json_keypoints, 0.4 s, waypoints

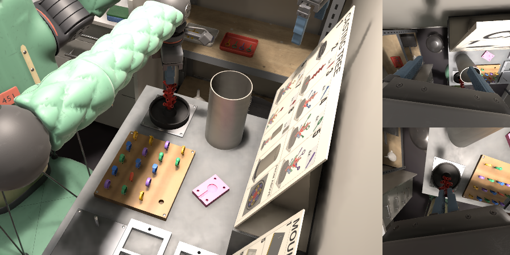R 464 233 148, 0 0 -100, 70 -71 0, 8. L 721 415 322, 0 0 -100, 0 -100 0, 110. Camera 950 -413 899, -35 55 -76, 81 58 5
{"right": {"points": [464.1, 233.6, 268.1, 454.1, 243.3, 148.1, 473.8, 223.4, 148.1]}, "left": {"points": [721.4, 415.3, 441.9, 721.2, 350.0, 322.1, 721.1, 480.0, 321.8]}}

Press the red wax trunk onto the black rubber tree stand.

{"right": {"points": [465.1, 233.8, 258.7, 455.6, 242.5, 138.7, 473.9, 224.0, 138.8]}, "left": {"points": [721.4, 415.8, 441.5, 721.3, 350.6, 321.6, 721.2, 480.6, 321.4]}}
